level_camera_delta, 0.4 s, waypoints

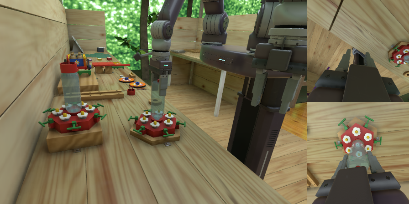R 29 222 697, 0 100 0, 42 0 -91, 58. L 260 138 370, 0 100 -1, -72 0 69, 44. Base. Camera 405, 1 37 93, 100 -4 0

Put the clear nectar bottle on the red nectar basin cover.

R501503501500537500490 L500500500 B500500500
